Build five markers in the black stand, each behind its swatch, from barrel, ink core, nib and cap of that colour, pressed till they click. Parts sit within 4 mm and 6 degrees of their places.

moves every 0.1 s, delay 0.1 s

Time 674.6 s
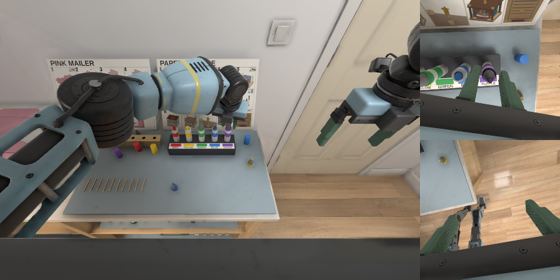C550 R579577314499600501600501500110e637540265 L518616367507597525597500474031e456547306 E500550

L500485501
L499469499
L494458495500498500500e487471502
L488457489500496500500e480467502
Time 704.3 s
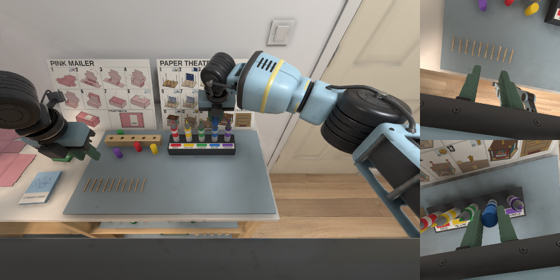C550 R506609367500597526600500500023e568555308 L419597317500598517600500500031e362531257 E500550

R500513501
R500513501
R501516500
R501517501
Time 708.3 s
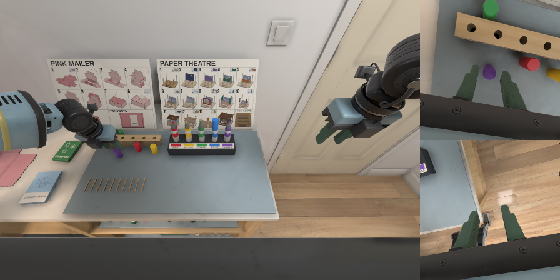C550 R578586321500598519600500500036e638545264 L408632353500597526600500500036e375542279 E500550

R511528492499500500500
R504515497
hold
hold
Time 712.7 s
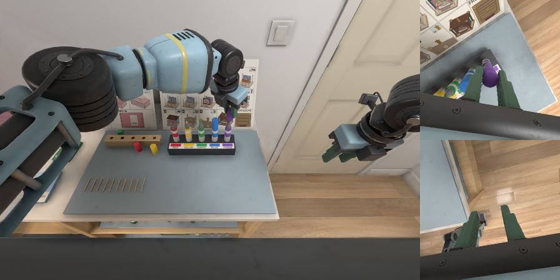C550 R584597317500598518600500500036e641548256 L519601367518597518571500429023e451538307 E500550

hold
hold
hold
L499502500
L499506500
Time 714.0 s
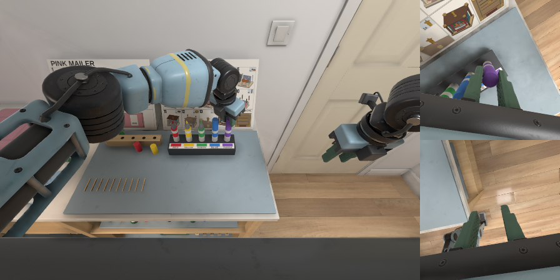C550 R584597317500598518600500500036e642548256 L519613368518596519571500430023e452545307 E500550

L501517500
L500514500
L499505499e499498501
L498496499e496492502
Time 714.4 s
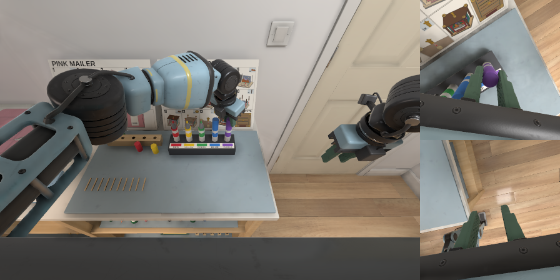C550 R584598317500598518600500500036e642548257 L519613368519596519571500430023e453546308 E500550

L499494499e498494501
hold
hold
hold
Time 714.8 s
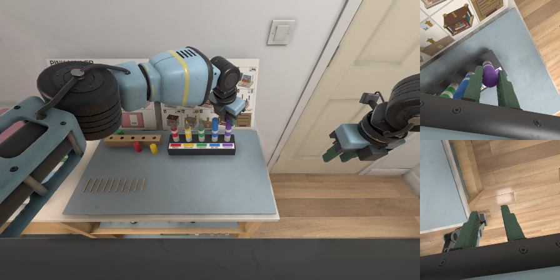C550 R584597317500598518600500500036e642548256 L519611367518596519571500429023e451543307 E500550

hold
hold
L500503500
L500505500500500500513
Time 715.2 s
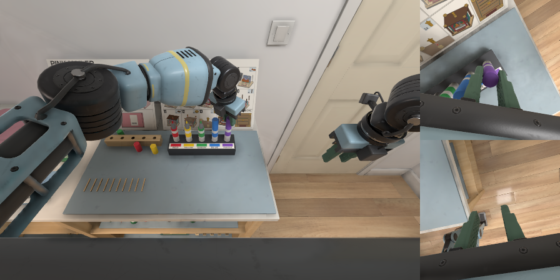C550 R584597317500598518600500500036e642548256 L519611367518596519571500429023e451543307 E500550

hold
L499501500
hold
L500498500
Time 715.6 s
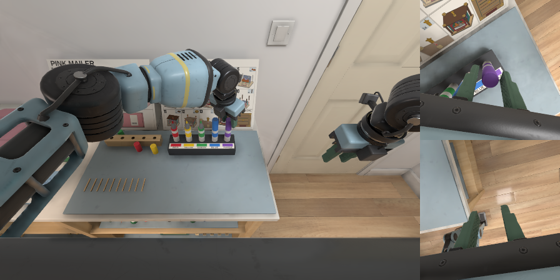C550 R584597317500598518600500500036e642548256 L519613367519596519571500429036e452544307 E500550

L499484500
L495470501499499500500
L478467503498495500500
L460473504498492501497e466478502
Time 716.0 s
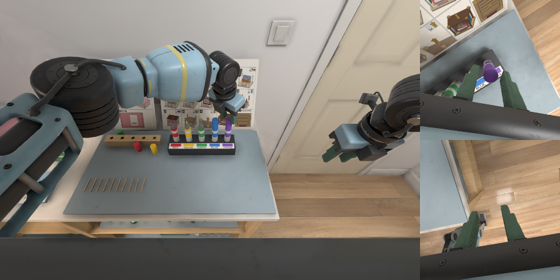C550 R584597317500598518600500500036e641548256 L517606367518597519571500430036e450541307 E500550

L447482506498490501500e458480501
L444489506498490501500e457487498
L443495506498490501500e457493496
L444498506498491500500e459495494
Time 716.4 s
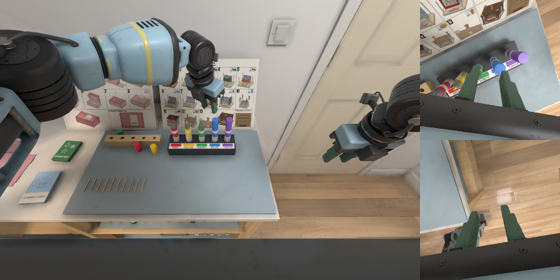C550 R584597317500598518600500500036e642548256 L497597369515597518580499440033e433533307 E500550

L443502506498491500500e461498493
L443501507499490501500e465498492
L443505507498490501500e468501491
L444506506498491501500
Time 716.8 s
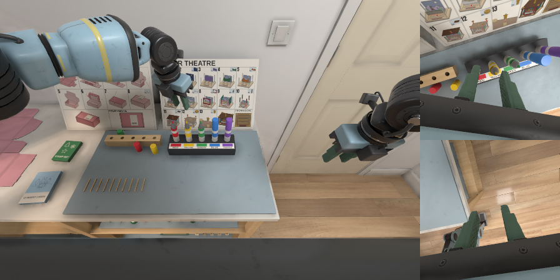C550 R584597317500598518600500500036e642548256 L473597372512598518588498452033e416531304 E500550

L443509506499491501500
L443511506499490501500
L444512506499490501500e477506491
L445514507499490501500e481506491
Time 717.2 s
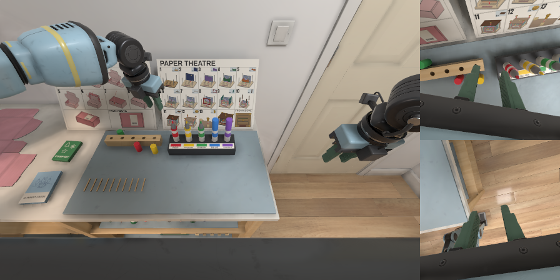C550 R584597317500598518600500500036e642548256 L448601374509598518594498465033e404534300 E500550

L446517506499490501500e483509492
L447520506500490501500e485512493
L449526506500490501500e489515495
L451528506500490501500e493518497
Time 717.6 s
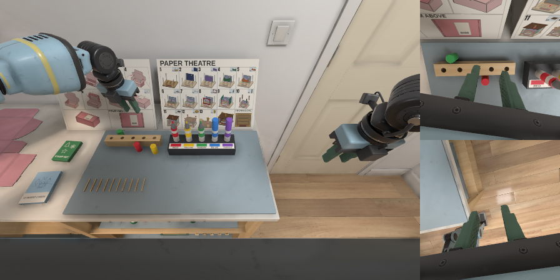C550 R584597317500598518600500500036e642548256 L425608377505598518598499480033e396538296 E500550

L457534505499491500500e498522499
L463540504500491500500e503525502
L477540503500492501500e507524503
L488533502500493501500e509520503
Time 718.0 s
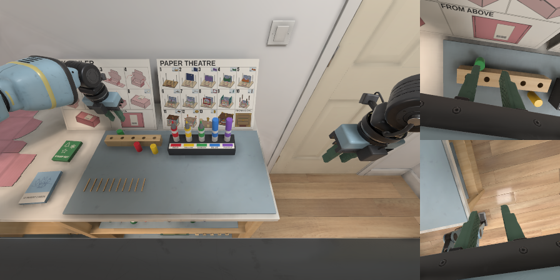C550 R584597317500598518600500500036e642548256 L406623379502599517600499494033e395547296 E500550

L496522500
hold
hold
hold
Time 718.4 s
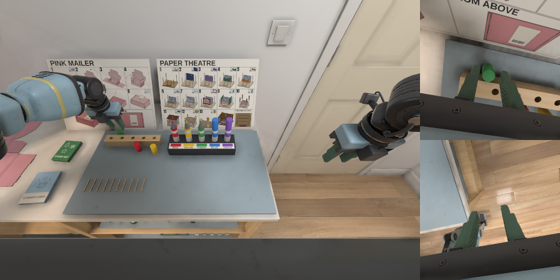C550 R584597317500598518600500500036e642548256 L403631379500599517600500500033e398553297 E500550

L500505499
L500509498
L500512498
L500512499
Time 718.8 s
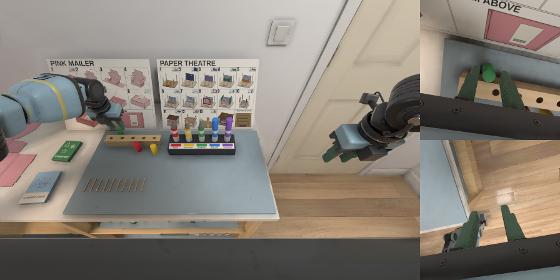C550 R584597317500598518600500500036e642548256 L403634379500599517600500500033e398554297 E500550

L500511500
L500508500
hold
L500501501
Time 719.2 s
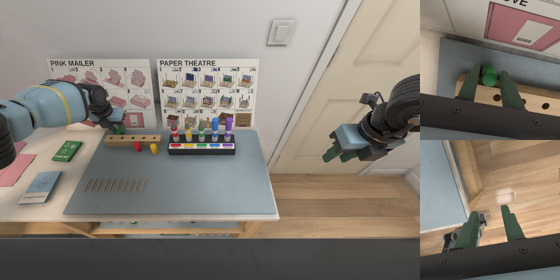C550 R584597317500598518600500500036e642548256 L403638378500599517600500500033e399557297 E500550

L500500501501500500467
hold
hold
hold
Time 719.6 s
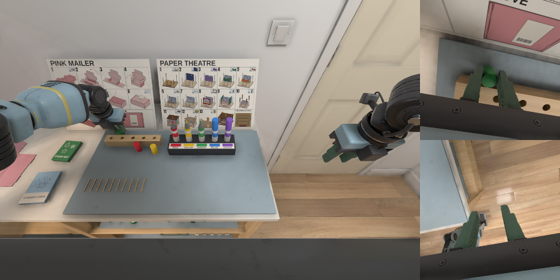C550 R584597317500598518600500500036e642548256 L403638379500598518600500500024e399557297 E500550

L500498500
L500485500
L500469500
L500457500e489472497
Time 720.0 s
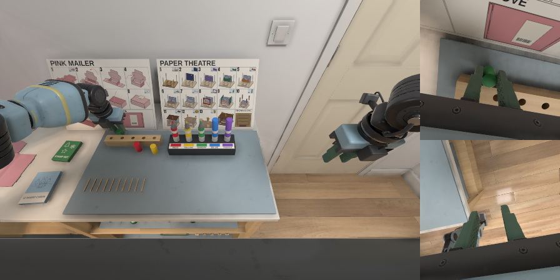C550 R584597317500598518600500500036e642548256 L403636378500598518600500500023e398555296 E500550

L503452499499500500500
L515456497
L530466496
L540474495
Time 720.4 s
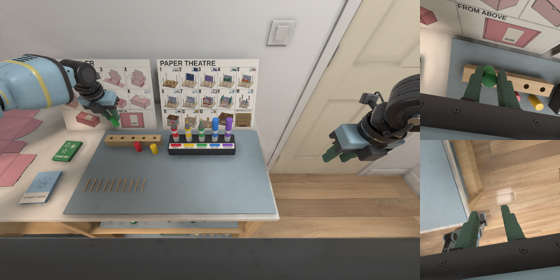C550 R584597317500598518600500500036e642548256 L405617378500598517600500500023e393544295 E500550

L547479495e509482504
L549483494e513484506
L550485494e516487507
L550486494e518489508
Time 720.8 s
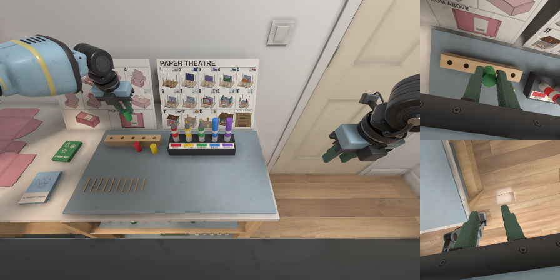C550 R584597317500598518600500500036e642548256 L424607376500598517600500500023e397536297 E500550

L550488493e520490509
L550488493e522491509
L550488494e525492509
L551490494e528493509
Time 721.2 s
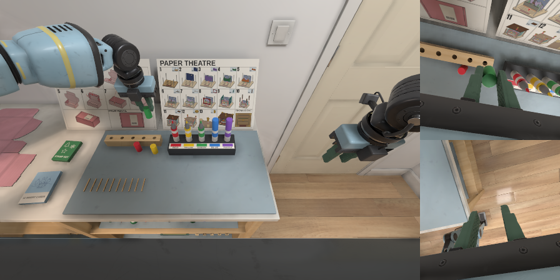C550 R584597317500598518600500500036e642548256 L446602373500599517600500500023e405531300 E500550

L551492494e531494509
L551492494
L551493494
L550497494
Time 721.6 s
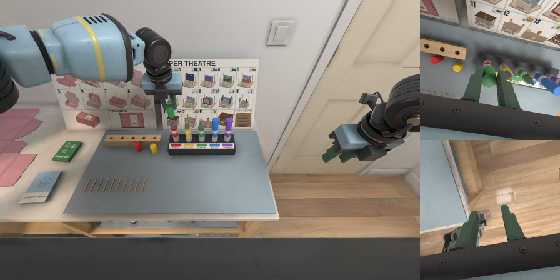C550 R584597317500598518600500500036e642548256 L468598371500599517600500500023e418529304 E500550

L548499494e537500506
L540504495
L530508496
L516507498
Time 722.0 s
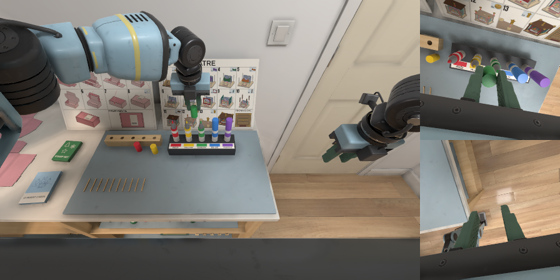C550 R584597317500598517600500500036e641548256 L488597368500599517600500500023e433529307 E500550

hold
hold
hold
L499503499
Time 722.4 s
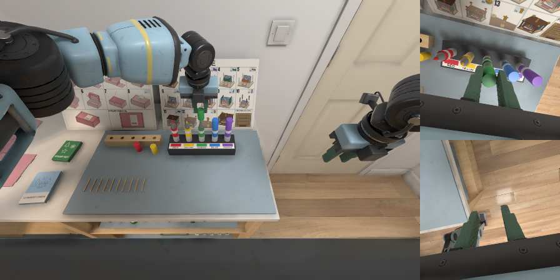C550 R584597317500598518600500500036e642548256 L492599368500598517600500500023e436531307 E500550

L499506499
L499514499
L499521500
L499522500
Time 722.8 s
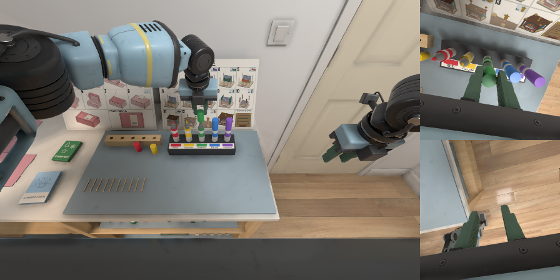C550 R584597317500598518600500500036e642548256 L492602368500599517600500500023e436533307 E500550

L500517500
L500514500
L500513500e504504500
L500513501e504504500
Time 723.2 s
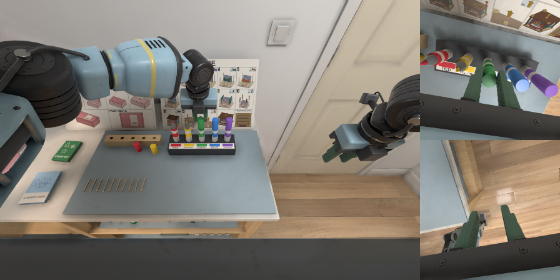C550 R584597317500598518600500500036e642548256 L492610368500599517600500500023e436537308 E500550

L500515501
L500516500
L499514499
L499504499
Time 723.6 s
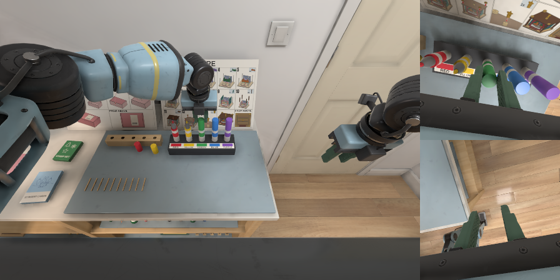C550 R584597317500598518600500500036e641548257 L492611369501598518600499500024e438538309 E500550

L499494498
L499492499
hold
hold
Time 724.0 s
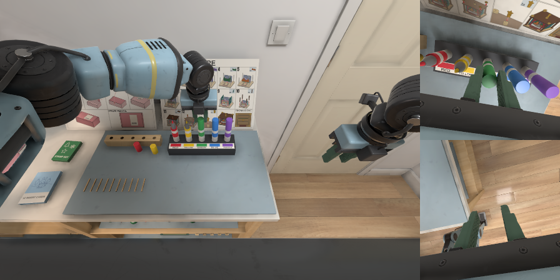C550 R584597317500598518600500500036e642548255 L492610368501598517600499500023e436536307 E500550

hold
L500503500
L500505499500500501510
L500504499
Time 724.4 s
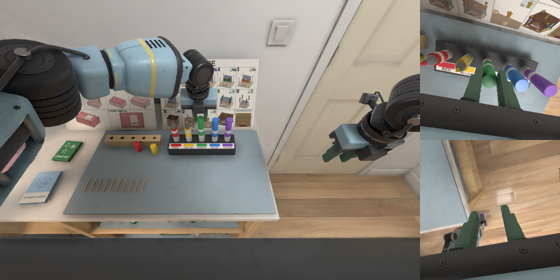C550 R584597317500598518600500500036e642548256 L492610368501598517600499500023e436537308 E500550

hold
hold
L500498500
L499487500
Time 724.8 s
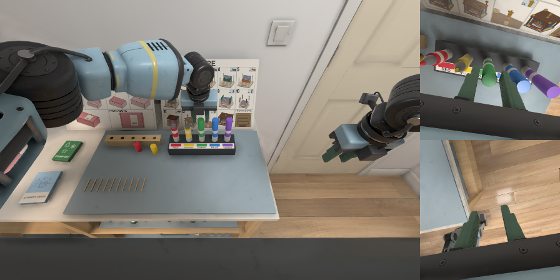C550 R584597317500598518600500500036e642548256 L492611368500598518600500500033e437537308 E500550

L497473500500500500503
L486467498501500499500e481477496
L473471495
L460484493501500500500
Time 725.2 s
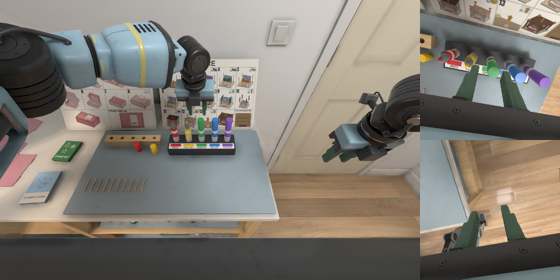C550 R584597317500598518600500500036e641548256 L488599367500598519600500500036e433531307 E500550

L454499491501500500500
L453512491501500500500e457498490
L455518492502500500500e461501489
L458524492e465506489
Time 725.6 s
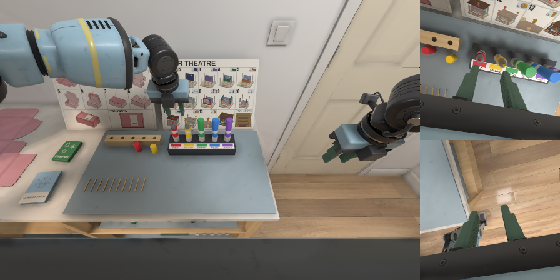C550 R584597317500598518600500500036e642548255 L469600363500598521600500500036e415527303 E500550

L460528492501500500500
L464534492501500500500
L467536494502500500500
L472539495502500500500
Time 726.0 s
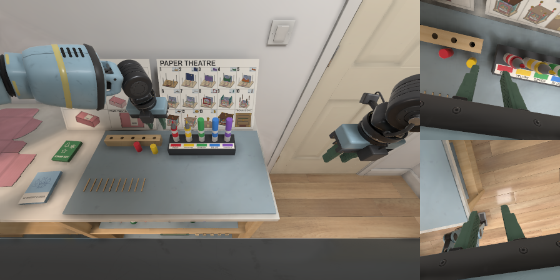C550 R584597317500598518600500500036e642548255 L452612360501597523600499500036e401531298 E500550

L477541496e490517496
L486537497501500500500
L493529499
L497518499
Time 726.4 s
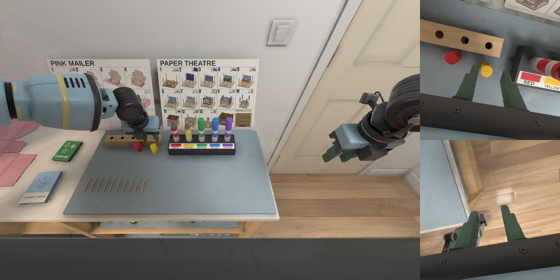C550 R584597317500598518600500500036e642548256 L444629359501597525600500499036e396539296 E500550

L500505500501500500500
hold
hold
L500504499
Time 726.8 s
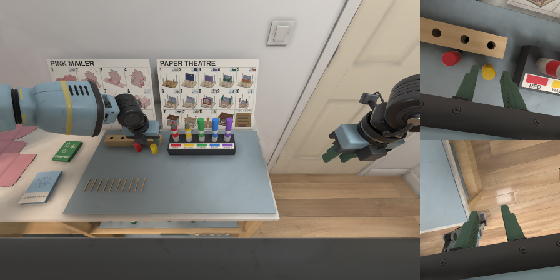C550 R584597317500598518600500500036e642548256 L443632359500597526600500500036e396541296 E500550

L500509499
L500516499
L500520500
L500517500
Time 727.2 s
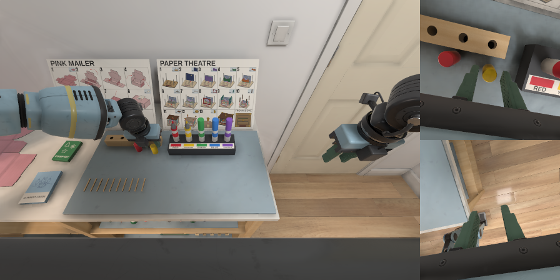C550 R584597317500598518600500500036e642548256 L443637358500597526600500500036e396543297 E500550

L500509501
L500504500
hold
hold
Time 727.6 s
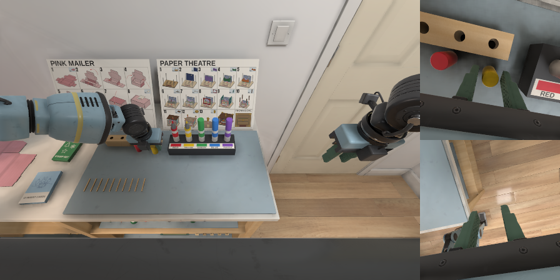C550 R584597317500598518600500500036e642548256 L443640358500597526600500500036e397547297 E500550

L500500500500500500464
hold
hold
hold
L500497500
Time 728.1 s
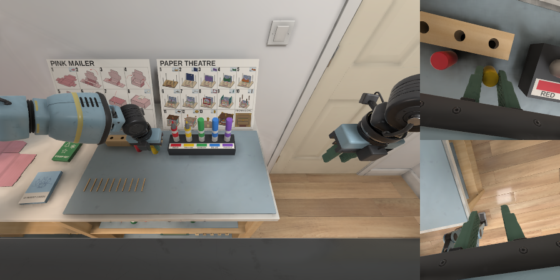C550 R584597317500598518600500500036e642548256 L443641358500597526600500500023e397547297 E500550

L500486500500502500500e498489499
L501472501500504500500e495481497
L504461501499508500500e493478496
L506456501499510500500e493478495
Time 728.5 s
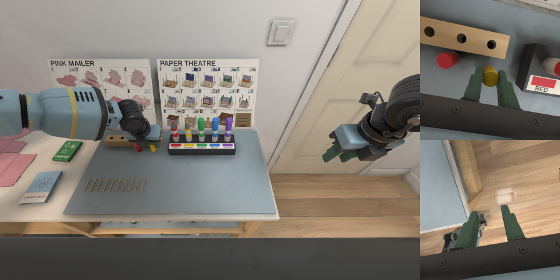C550 R584597317500598518600500500036e642548256 L444634358501597526600500497023e396542297 E500550

L511453502499511500500e497477496
L515453504500512500500e502478498
L522458505500512500500
L528462507500511500500
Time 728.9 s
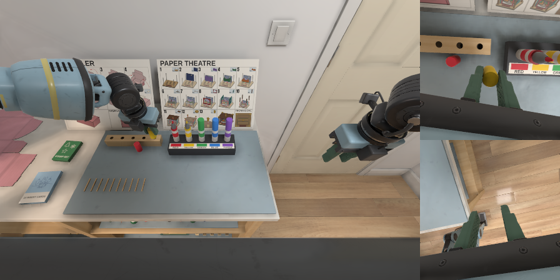C550 R584597317500598518600500500036e642548256 L448615359505597525598500480023e395533295 E500550

L535468509500511500500
L541475510500512500500
L544486511500512500500e533496514
L544494511500511500500
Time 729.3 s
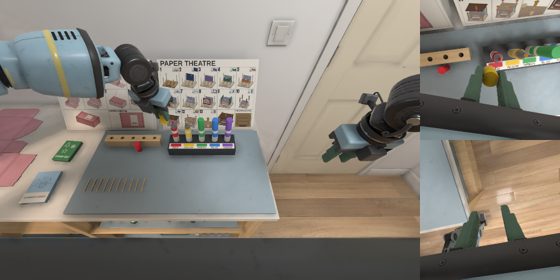C550 R584597317500598518600500500036e642548256 L462601363509597523593500464023e403529299 E500550

L537503509501509500500
L528508506501507500500
L515507503501504499500
hold
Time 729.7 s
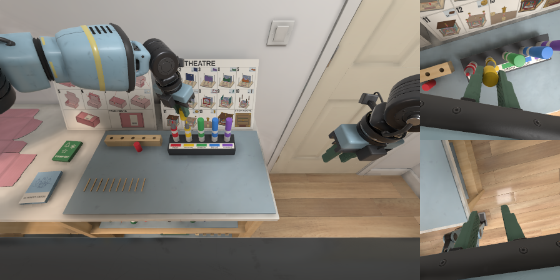C550 R584597317500598518600500500036e641548256 L478601367512597522587500451023e416531304 E500550

L499501500500500500500
L499500500
hold
hold
